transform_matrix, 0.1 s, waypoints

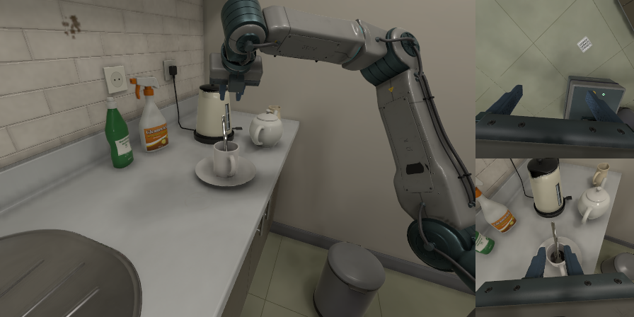R 399 -658 1139, -17 -67 -72, -96 27 -2, 30. L 450 378 797, 0 0 -100, 0 -100 0, 110. Camera 618 -109 1274, -36 -80 -48, -92 39 5
right matrix: -0.202 -0.964 -0.172 0.399 -0.692 0.265 -0.671 -0.658 0.693 -0.016 -0.721 1.139; gripper: 0.030
left matrix: 1.000 0.000 -0.002 0.450 0.000 -1.000 0.001 0.378 -0.002 -0.001 -1.000 0.797; gripper: 0.110

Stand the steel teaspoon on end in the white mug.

done
